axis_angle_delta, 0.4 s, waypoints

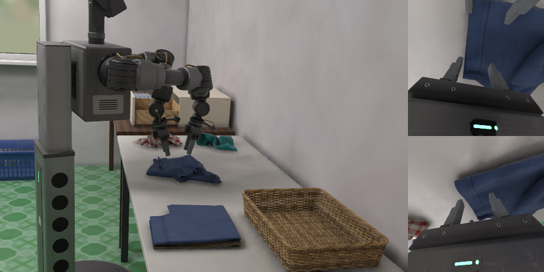R 501 50 65, -24 6 -97, -25 -97 0, 58. L 404 77 58, 25 -6 -97, -25 -97 -1, 58. Base. Camera -469 -1823 666, 47 85 -24, 88 -47 6

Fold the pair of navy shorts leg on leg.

right position: 0.2 2.0 -2.1; rotation: -0.15 -0.08 0.99 2.3
left position: 0.0 1.6 -1.7; rotation: 0.12 0.22 0.97 2.4
base: 0.0 0.0 0.0
